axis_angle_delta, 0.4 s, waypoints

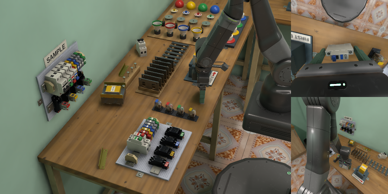R 373 38 32, 0 0 -100, -32 95 0, 94. Base. Camera 48 1303 1058, 33 -70 -63, -92 -40 -3

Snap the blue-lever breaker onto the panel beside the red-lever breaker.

position: 0.0 0.1 -0.2; rotation: -0.53 0.82 0.21 0.1; gripper: 6.9
base: 0.0 0.0 0.0
